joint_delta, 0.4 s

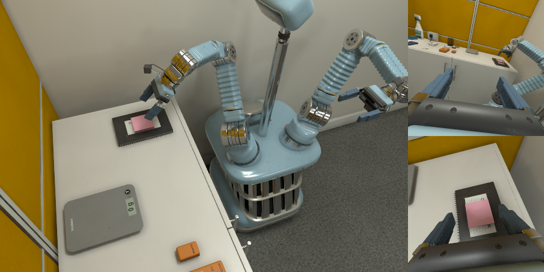R joints 26 -54 -12 110 122 -78 44, 4 -557 100, -3 -68 -73, -100 4 0, 94. L joints -30 -19 -22 117 60 76 89, 311 87 166, 0 -100 -7, -100 0 5, 94. Torso joints 238. Camera 849 -644 872, -62 23 -75, 34 94 1

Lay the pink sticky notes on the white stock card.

R571494617478535420551500
